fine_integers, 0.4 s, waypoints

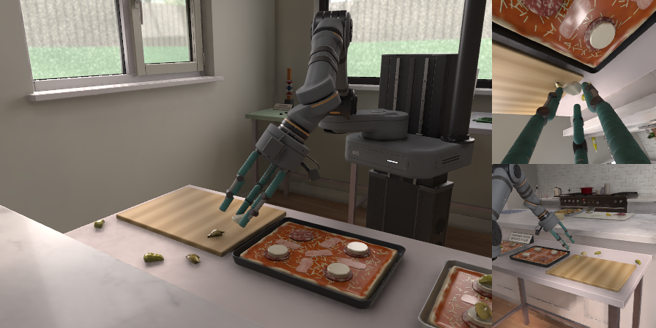R 673 89 88, 52 -26 -81, 3 96 -29, 46. Base. Camera 1102 749 421, -54 -79 -28, -82 57 -2
67349,8936,8837,-682,25633,-3934,4609,0,0,0

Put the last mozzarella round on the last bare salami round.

58631,13635,8186,1191,25707,-4675,4591,-2,4,1
